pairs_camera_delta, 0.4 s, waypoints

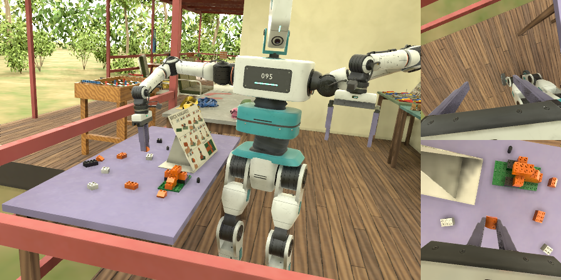R -308 35 1686, 5 97 24, -23 25 -94, 31. L 476 -1 1238, -7 96 26, -91 -17 39, 128. Base. Camera 618, 7 -96 -26

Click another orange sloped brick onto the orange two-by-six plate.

R: position x=+92 y=+24 z=-92 rotation rx=-0.2 ry=+0.0 rz=-0.2 grip=-10 | L: position x=+0 y=+0 z=+0 | base forward=+0 left=+0 turn_left=+0.0
